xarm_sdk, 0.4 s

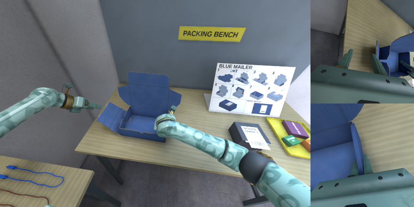R 511 13 888, 57 -1 -82, -3 -100 -1, 10. L 524 420 962, 55 -39 -74, -12 -91 39, 55. Base. Head 9 43. Camera 136 14 1406, 72 12 -68, 16 -99 0
right.set_servo_cartesian([511.3, 12.5, 887.7, -179.2, -34.6, -2.0])
right.set_gripper_position(74)
left.set_servo_cartesian([524.3, 419.9, 962.3, 152.2, -33.2, 8.4])
left.set_gripper_position(421)
base.move(0.0, 0.0, 0.0)
head.move(9.4, 42.8)

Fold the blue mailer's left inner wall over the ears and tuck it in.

right.set_servo_cartesian([514.8, 9.4, 878.2, -179.1, -36.0, -2.3])
right.set_gripper_position(66)
left.set_servo_cartesian([526.2, 378.3, 926.9, 139.4, -29.6, 21.6])
base.move(-0.1, 0.0, 0.0)
